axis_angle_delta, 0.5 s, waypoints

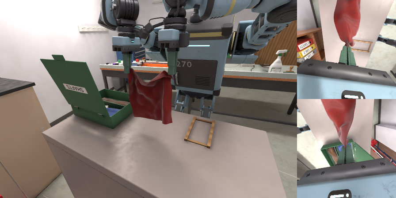R 513 -170 291, 8 -6 -100, 100 2 7, 2. L 512 16 302, 9 0 -100, -99 12 -9, 2. Base. Camera 943 169 420, -78 -45 -44, -48 88 -5

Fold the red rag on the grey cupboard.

right position: 0.2 -0.3 0.7; rotation: -0.83 -0.31 -0.47 3.4; gripper: 0.0
left position: 0.2 -0.4 -0.4; rotation: -0.06 0.00 1.00 6.2; gripper: 0.0
base: 0.0 0.0 0.0
